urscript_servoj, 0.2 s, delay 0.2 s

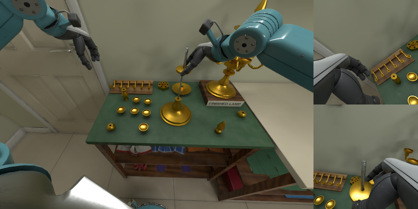R joints 104 13 -78 84 70 -58 79, 582 111 269, -10 58 -81, 99 17 0, 32, tips 14 15 124, 14 79 125, 6 45 63. L joints 74 85 -31 120 74 -96 56, 448 437 285, 3 -6 -100, -89 -45 0, 50, tips 15 -14 124, 24 -79 125, 7 -79 125. Torso joints 236. Base. Camera 171 34 490, 63 30 -72, 43 -90 0
servoj([1.8074, 0.2246, -1.3539, 1.4698, 1.2156, -1.0085, 1.3735]) # right
rq_move(170) # right
set_thumb([0.014, 0.015, 0.124]) # right
set_index([0.014, 0.079, 0.125]) # right
set_middle([0.006, 0.045, 0.063]) # right
servoj([1.2887, 1.4895, -0.5337, 2.0937, 1.2920, -1.6812, 0.9749]) # left
rq_move(122) # left
set_thumb([0.015, -0.014, 0.124]) # left
set_index([0.024, -0.079, 0.125]) # left
set_middle([0.007, -0.079, 0.125]) # left
set_torso([0.236])
set_base([0.000, 0.000, 0.0000])

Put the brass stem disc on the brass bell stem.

servoj([1.6490, 0.2528, -1.4706, 1.5143, 1.0312, -0.8559, 1.4543]) # right
rq_move(210) # right
set_thumb([0.019, 0.050, 0.114]) # right
set_index([0.019, 0.043, 0.114]) # right
set_middle([0.006, 0.045, 0.062]) # right
servoj([1.2941, 1.4869, -0.5306, 2.0933, 1.2932, -1.6884, 0.9739]) # left
set_index([0.023, -0.079, 0.125]) # left
set_middle([0.006, -0.080, 0.125]) # left
set_torso([0.235])
set_base([0.000, 0.000, -0.0001])
